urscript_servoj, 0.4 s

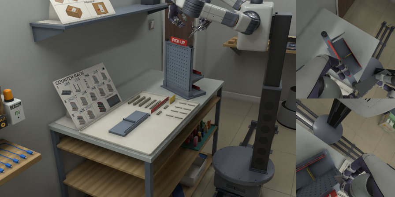R joints 119 4 -89 103 118 -82 -73, 372 89 468, 59 -2 -80, -79 18 -59, 0, tips 13 41 124, 23 52 125, 3 54 124, -10 43 56, -20 38 54. L joints 112 37 -93 85 128 -98 23, 462 136 505, -71 10 -70, -53 57 63, 39, tips 15 -19 124, 24 -74 125, 6 -73 125, -10 -40 66, -21 -39 59. Torso joints 828. Base. Camera -59 1928 791, 37 -84 -40, -92 -39 -2
servoj([2.0781, 0.0763, -1.5486, 1.7895, 2.0666, -1.4309, -1.2811]) # right
rq_move(255) # right
set_thumb([0.013, 0.041, 0.124]) # right
set_index([0.023, 0.052, 0.125]) # right
set_middle([0.003, 0.054, 0.124]) # right
set_ring([-0.010, 0.043, 0.056]) # right
set_little([-0.020, 0.038, 0.054]) # right
servoj([1.9541, 0.6438, -1.6307, 1.4855, 2.2372, -1.7135, 0.3966]) # left
rq_move(151) # left
set_thumb([0.015, -0.019, 0.124]) # left
set_index([0.024, -0.074, 0.125]) # left
set_middle([0.006, -0.073, 0.125]) # left
set_ring([-0.010, -0.040, 0.066]) # left
set_little([-0.021, -0.039, 0.059]) # left
set_torso([0.828])
set_base([0.000, 0.000, 0.0000])

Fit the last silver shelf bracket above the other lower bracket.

servoj([1.8814, 0.3858, -1.5844, 2.1234, 2.0092, -1.1662, -1.2250]) # right
set_thumb([0.022, 0.077, 0.105]) # right
set_index([0.019, 0.033, 0.116]) # right
set_middle([0.005, 0.038, 0.116]) # right
set_ring([-0.010, 0.042, 0.056]) # right
servoj([1.9526, 0.6447, -1.6314, 1.4861, 2.2362, -1.7131, 0.3951]) # left
rq_move(150) # left
